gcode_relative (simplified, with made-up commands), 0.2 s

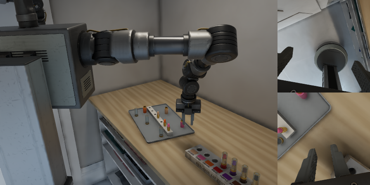R 274 -567 115, 17 -2 -99, -10 -99 0, 27. L 578 257 435, 0 0 -100, 0 -100 0, 110. Camera -712 -467 675, 92 12 -38, 11 -99 -5

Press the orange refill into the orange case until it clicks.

T1 G91 G1 X32.5 Y31.9 Z-10.0
